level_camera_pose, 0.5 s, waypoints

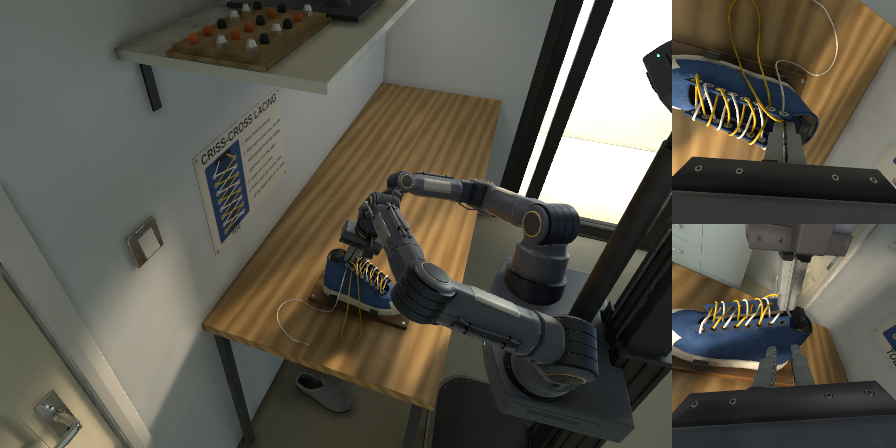R 78 882 961, -57 41 -71, -78 -56 30, 18. L 42 868 872, -32 93 18, -93 -35 13, 3. Base. Camera 1047, 0 65 76, 100 0 0
R519721490443541429422444530018 L511717468468593518407465513003 B500500500

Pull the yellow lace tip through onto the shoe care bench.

R519720490443541429422444530013 L511719468466593513413464533003
